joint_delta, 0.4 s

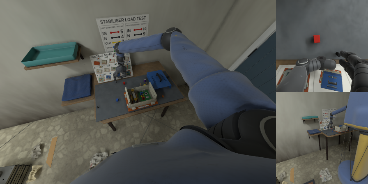R joints 87 19 -110 70 -64 8 53, 909 -66 831, -1 12 -99, 1 99 12, 22, tips 0 22 139, 15 66 178, -15 67 178. Torso joints 775. Base. Head -17 53. Camera 130 -26 1582, 57 -18 -80, -29 -96 0

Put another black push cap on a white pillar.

R490501498495507495495501t500500502i500500500m500500500 E500500
